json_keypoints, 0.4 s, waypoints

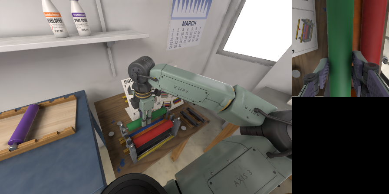R 523 -91 981, 0 -1 -100, -96 -27 0, 35. Base. Head -15 39. Camera 239 -23 1355, 74 -21 -64, -27 -96 0
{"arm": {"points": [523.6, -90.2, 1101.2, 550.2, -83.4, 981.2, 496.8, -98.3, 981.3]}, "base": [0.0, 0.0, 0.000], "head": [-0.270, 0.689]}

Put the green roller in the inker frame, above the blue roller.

{"arm": {"points": [522.2, -89.4, 1096.1, 532.1, -87.9, 976.1, 512.9, -93.3, 976.1]}, "base": [-0.1, 0.0, 0.000]}
